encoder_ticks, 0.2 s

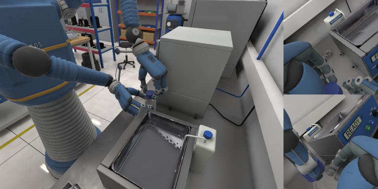R joints 74 -16 52 73 14 91 25, 733 218 75, 79 49 -36, 53 -85 0, 67, tips 27 27 198, 37 120 200, 8 120 199, -22 118 194. L joints 127 16 18 105 48 20 -67, 738 222 158, 0 0 -100, -99 11 0, 41, tips 27 -39 198, 42 -106 200, 11 -106 199, -19 -65 103. Torso joints 391. Camera 1001 -314 590, -41 69 -60, 85 52 1
2892,1867,2643,2874,2207,3078,2329,67,27,27,198,37,120,200,8,120,199,-22,118,194,3498,2235,2257,3247,2589,2281,1289,41,27,-39,198,42,-106,200,11,-106,199,-19,-65,103,391

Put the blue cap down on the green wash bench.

2891,1867,2643,2874,2206,3079,2331,53,27,53,194,37,105,197,8,111,196,-21,115,194,3502,2219,2256,3249,2620,2303,1311,25,29,-64,192,40,-94,197,10,-94,195,-19,-65,98,391
